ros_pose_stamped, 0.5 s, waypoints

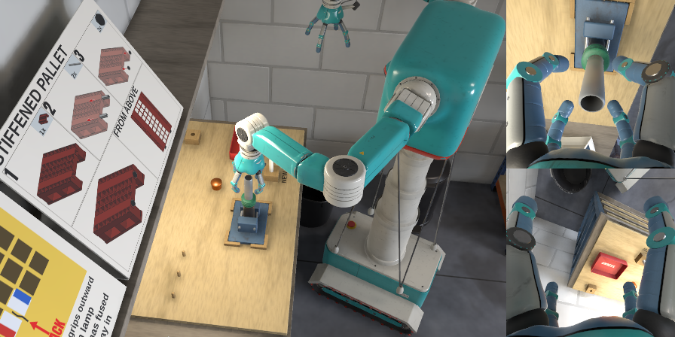R 391 -47 360, 0 0 -100, 0 100 0, 126, tips 0 -73 123, 72 0 123, 0 72 123, -72 0 123. L 372 531 220, 6 4 -100, -30 -95 -5, 64, tips 0 39 123, 39 0 124, 0 -39 123, -39 0 124. Base. Camera -129 1388 1388, 33 -58 -74, -87 -49 0
right_pose: {position: {x: 0.3915, y: -0.0471, z: 0.3596}, orientation: {x: 0.000, y: -1.000, z: 0.000, w: 0.001}}
right_gripper: {position: 0.1261}
right_thumb: {thumb_x: 0.0000, thumb_y: -0.0726, thumb_z: 0.1232}
right_index: {index_x: 0.0724, index_y: 0.0000, index_z: 0.1233}
right_middle: {middle_x: 0.0000, middle_y: 0.0724, middle_z: 0.1233}
right_ring: {ring_x: -0.0724, ring_y: 0.0000, ring_z: 0.1233}
left_pose: {position: {x: 0.3721, y: 0.5306, z: 0.2202}, orientation: {x: -0.988, y: 0.152, z: -0.028, w: 0.022}}
left_gripper: {position: 0.0643}
left_thumb: {thumb_x: 0.0000, thumb_y: 0.0387, thumb_z: 0.1233}
left_index: {index_x: 0.0385, index_y: 0.0000, index_z: 0.1236}
left_middle: {middle_x: 0.0000, middle_y: -0.0390, middle_z: 0.1234}
left_ring: {ring_x: -0.0388, ring_y: 0.0000, ring_z: 0.1236}
base: {forward: 0.0000, left: 0.0000, turn_left: 0.000}

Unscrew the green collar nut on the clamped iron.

right_pose: {position: {x: 0.3904, y: -0.0474, z: 0.3601}, orientation: {x: 0.000, y: -1.000, z: 0.000, w: 0.000}}
right_ring: {ring_x: -0.0723, ring_y: 0.0000, ring_z: 0.1233}
left_pose: {position: {x: 0.3709, y: 0.5329, z: 0.1712}, orientation: {x: -0.925, y: 0.240, z: -0.253, w: 0.151}}
left_gripper: {position: 0.0646}
left_thumb: {thumb_x: 0.0000, thumb_y: 0.0384, thumb_z: 0.1234}
left_index: {index_x: 0.0383, index_y: 0.0000, index_z: 0.1236}
left_middle: {middle_x: 0.0000, middle_y: -0.0393, middle_z: 0.1234}
left_ring: {ring_x: -0.0391, ring_y: 0.0000, ring_z: 0.1237}
base: {forward: 0.0001, left: 0.0000, turn_left: 0.000}
